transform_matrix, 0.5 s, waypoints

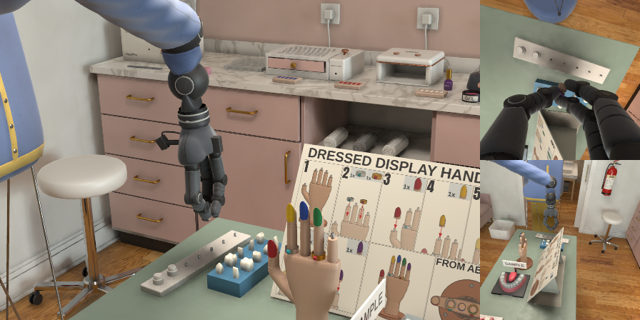R 593 127 138, 7 5 -100, -6 100 4, 0, tips 0 -11 176, 15 16 179, -15 1 174. Camera 1251 -1059 715, -42 85 -33, 90 43 -3
matrix: -0.995 -0.062 0.073 0.593 -0.058 0.997 0.049 0.127 -0.076 0.045 -0.996 0.138; gripper: 0.000; thumb: 0.000 -0.011 0.176; index: 0.015 0.016 0.179; middle: -0.015 0.001 0.174

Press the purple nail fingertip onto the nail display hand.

matrix: -0.902 0.122 0.414 0.677 0.226 0.951 0.213 0.082 -0.367 0.286 -0.885 0.208; thumb: 0.000 0.007 0.167; index: 0.015 -0.006 0.170; middle: -0.015 -0.005 0.171
